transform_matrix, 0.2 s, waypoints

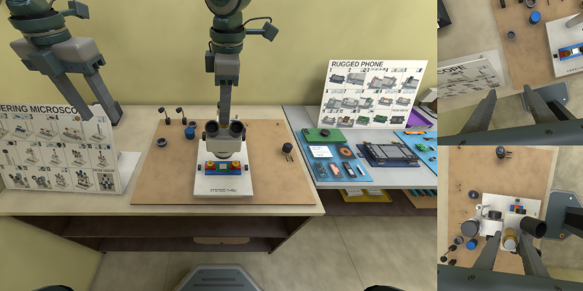R 514 -14 268, 0 0 -100, -100 2 0, 41. L 471 294 297, 0 0 -100, -11 -99 0, 60. Base. Head 0 48. Camera 132 2 561, 67 0 -74, 0 -100 0
right matrix: -0.020 -1.000 -0.001 0.514 -1.000 0.020 0.004 -0.014 -0.004 0.001 -1.000 0.268; gripper: 0.041
left matrix: 0.993 -0.115 0.000 0.471 -0.115 -0.993 -0.002 0.294 0.001 0.002 -1.000 0.297; gripper: 0.060
base: 0.000 0.000 0.000
head: 0.001 0.835

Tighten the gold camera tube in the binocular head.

right matrix: -0.016 -1.000 0.000 0.514 -1.000 0.016 0.005 -0.015 -0.005 0.000 -1.000 0.291; gripper: 0.046
left matrix: 1.000 0.017 -0.001 0.503 0.017 -1.000 -0.003 0.269 -0.001 0.003 -1.000 0.267
head: -0.002 0.834
